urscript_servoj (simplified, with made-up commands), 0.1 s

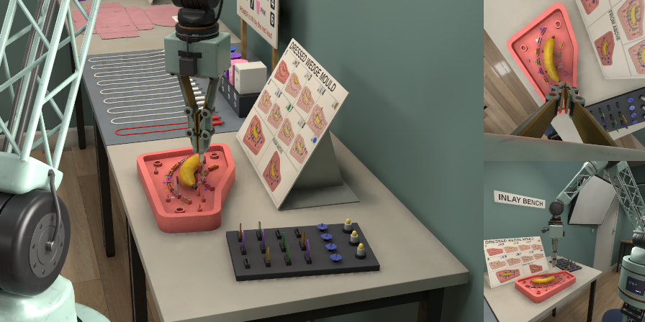R joints 35 33 109 -1 39 3, 612 -408 948, -2 0 -100, -60 -80 1, 1. Torso joints 76. Base. Camera -959 -50 1653, 87 -25 -42, -28 -96 0
servoj([0.6062, 0.5705, 1.9018, -0.0192, 0.6833, 0.0528])
rq_move(254)
set_torso([0.076])
set_base([0.000, 0.000, 0.0000])

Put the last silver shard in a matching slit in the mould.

servoj([0.5678, 0.6144, 1.8072, 0.0010, 0.7218, 0.1542])
rq_move(255)
set_base([0.000, 0.000, -0.0001])
